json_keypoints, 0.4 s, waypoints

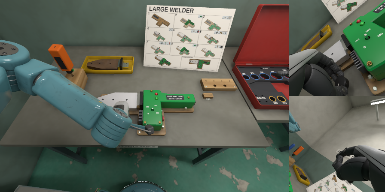R 462 -371 975, 37 72 -58, 26 52 81, 0, tips 33 78 95, 29 110 121, 6 40 65. L 390 102 807, 0 0 -100, -96 -26 0, 20, tips 15 -27 124, 24 -62 126, 7 -63 125. Base. Head 6 53. Camera 178 7 1266, 59 6 -80, 10 -100 0
{"right": {"points": [417.3, -457.4, 1044.7, 459.5, -375.9, 966.7, 464.7, -365.5, 983.0], "thumb": [32.5, 77.8, 94.6], "index": [28.8, 109.7, 121.3], "middle": [5.6, 39.8, 64.5]}, "left": {"points": [389.6, 101.5, 926.7, 370.1, 96.6, 806.6, 408.9, 107.2, 806.7], "thumb": [14.7, -27.4, 124.0], "index": [24.2, -62.2, 125.8], "middle": [6.6, -63.0, 125.1]}, "base": [0.0, 0.0, 0.000], "head": [0.099, 0.932]}

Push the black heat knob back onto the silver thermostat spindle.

{"right": {"points": [417.3, -457.5, 1044.7, 459.4, -376.0, 966.7, 464.7, -365.6, 983.0], "thumb": [32.5, 77.8, 94.5], "index": [29.0, 110.4, 120.9], "middle": [5.6, 39.8, 64.4]}, "left": {"points": [416.7, 50.5, 987.8, 405.9, 48.0, 867.8, 427.9, 53.7, 867.9], "thumb": [21.0, -68.9, 104.6], "index": [20.2, -37.9, 115.9], "middle": [5.4, -43.5, 115.6]}, "base": [0.0, 0.1, 0.000], "head": [0.101, 0.932]}
